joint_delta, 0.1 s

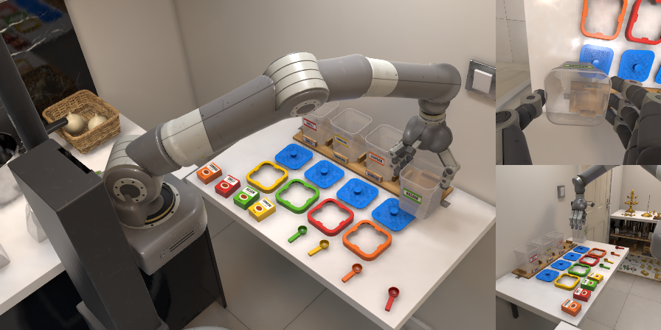R joints 47 59 33 67 -52 74 -124, 666 -334 177, 0 0 -100, -3 100 0, 95, tips 0 -62 176, 30 56 178, 0 56 178, -30 56 178. Torso joints 907. Camera -301 -829 1193, 46 58 -67, 71 -70 -11

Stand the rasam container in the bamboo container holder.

R428546486385490566492485t500510500i500494500m500493500r500494500
